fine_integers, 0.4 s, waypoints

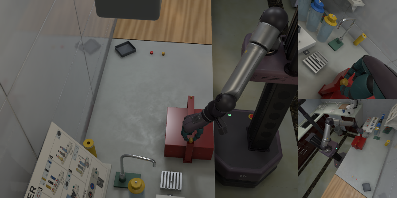R 395 532 181, 1 -1 -100, 98 20 1, 7, tips 15 31 124, 15 62 126, 6 44 75, -10 40 66, -21 39 59. Base. Camera 478 1331 1363, 7 -64 -76, -99 -11 0
39470,53250,18074,19748,24307,-16,654,1525,3121,12435,1537,6164,12578,638,4385,7464,-1016,4040,6617,-2123,3900,5936,0,0,0

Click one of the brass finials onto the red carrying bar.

39521,53263,18372,19752,24307,-7,0,1623,4241,12125,1681,4942,12225,638,4387,7166,-1016,4040,6317,-2123,3900,5736,5,-5,1
